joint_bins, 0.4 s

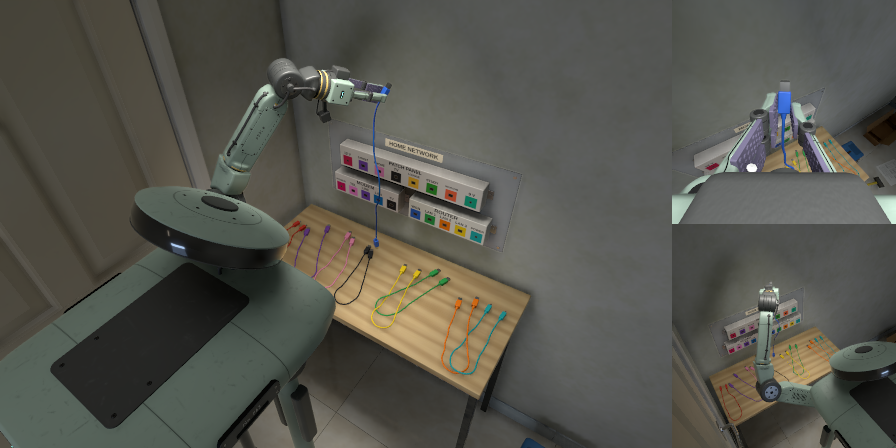R joints -70 114 34 84 -110 -75 -8, 719 56 646, 80 -47 -38, -51 -86 0, 15. Torso joints 589. Base. Camera -167 -499 1123, 59 48 -65, 59 -81 -6

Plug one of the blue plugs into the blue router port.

128 128 128 128 128 128 128 0 128 128 128 128
